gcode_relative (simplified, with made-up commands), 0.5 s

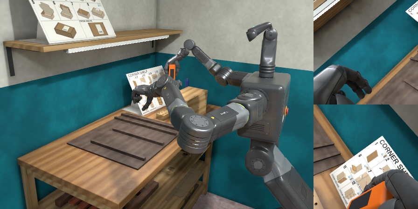R 642 -334 278, -1 0 -100, 91 41 -1, 36, tips 14 21 124, 21 72 126, 4 73 125, -13 69 121, -28 68 109. L 497 270 272, 41 -11 -91, -88 23 -42, 38, tips 15 -20 124, 24 -73 125, 6 -73 125, -10 -40 66, -21 -39 60. Base. Camera -141 1244 689, 46 -82 -34, -86 -50 3

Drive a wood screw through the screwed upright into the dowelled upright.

T1 G91 G1 X1.7 Y37.8 Z-51.8 A0.0 B0.3 C5.2 S21.2
T2 G91 G1 X0.0 Y0.6 Z-0.1 A0.0 B0.0 C0.0 S38.4
